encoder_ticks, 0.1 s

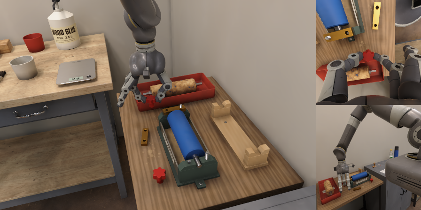R joints -6 50 21 105 -42 36 -121, 546 211 94, 0 0 -100, -94 33 0, 26, tips 0 -26 175, 30 103 173, 0 24 178, -30 103 173. Torso joints 942. Base. Camera 389 -478 564, 21 79 -58, 95 -30 -7
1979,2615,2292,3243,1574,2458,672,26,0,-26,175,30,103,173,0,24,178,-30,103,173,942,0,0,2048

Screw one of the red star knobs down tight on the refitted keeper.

2028,2571,2329,3233,1585,2533,592,12,0,-4,167,30,97,175,0,-10,163,-30,97,175,942,0,0,2048
